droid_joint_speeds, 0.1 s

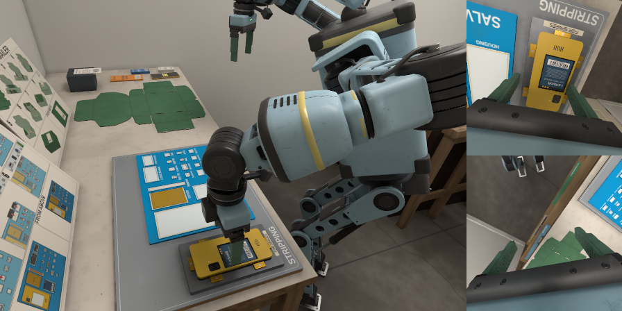R joints 139 0 -85 81 -67 98 -96, 425 77 271, 0 0 -100, 0 100 0, 110. L joints 74 123 -77 109 -74 65 -150, 199 637 57, -3 -3 -100, -71 71 0, 88. Torso joints 418. Base. Camera 50 990 518, 32 -77 -56, -91 -42 5

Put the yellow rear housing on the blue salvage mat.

[0.00, 0.01, 0.00, 0.01, 0.00, 0.00, 0.00, 0.00, 0.02, 0.08, -0.15, 0.08, -0.09, -0.21, -0.01, 0.20, 0.000, 0.000, 0.000, 0.00]
